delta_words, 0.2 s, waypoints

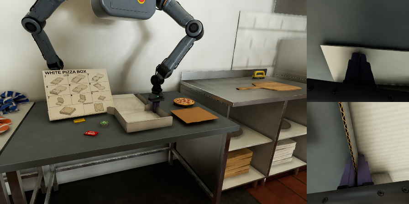R 24 446 1165, -4 100 -1, -90 -4 -44, 7. L -597 424 1158, 21 90 -37, 90 -2 44, 4. Base. Camera 461, 1 31 95, 100 -2 0

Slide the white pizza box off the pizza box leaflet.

R right 24 down 6 tipaway 1 ccw 1 tipright 2 close 7 L left 21 up 3 away 1 cw 1 tipleft 2 close 4 B500500500
